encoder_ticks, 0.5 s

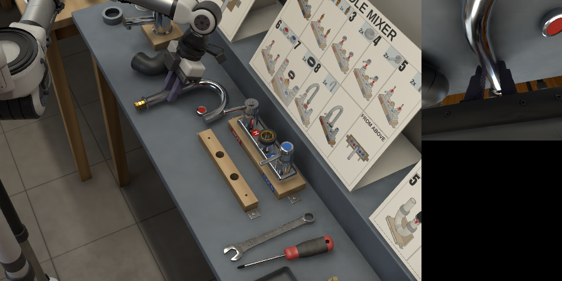R joints -66 93 99 111 71 100 134, 593 89 20, -46 -1 -89, 2 -100 0, 22. Torso joints 607. Base. Camera 214 -896 1108, 29 57 -77, 90 -45 0
1296,3104,3178,3308,2856,3181,3577,22,607,0,0,2048

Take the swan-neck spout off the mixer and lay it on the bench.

1294,3099,3181,3306,2861,3176,3581,40,607,0,0,2048
